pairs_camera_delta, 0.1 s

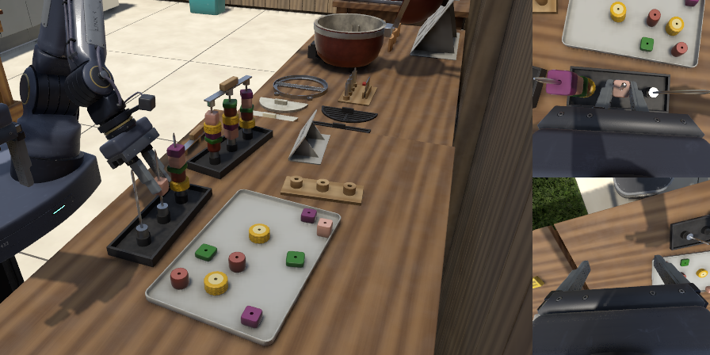R -373 28 658, 0 84 54, 48 -47 74, 110. L -211 10 969, 51 81 29, -35 50 -79, 27. Base. Camera 627, 0 -84 -54

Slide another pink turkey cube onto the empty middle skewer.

R: position x=+0 y=+0 z=+0 | L: position x=+0 y=+25 z=+15 rotation rx=-0.1 ry=+0.0 rz=+0.0 grip=-2 | base forward=+0 left=+0 turn_left=+0.0
